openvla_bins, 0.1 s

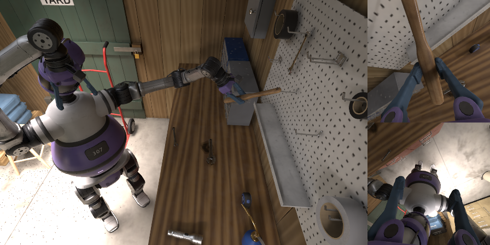R -358 -82 674, 1 70 71, -76 47 -45, 100. L 267 -113 921, 73 56 39, -37 81 -46, 26. Camera 1061, -1 -70 -71

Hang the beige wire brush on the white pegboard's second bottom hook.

128 128 128 128 128 128 255 132 131 131 127 134 122 1
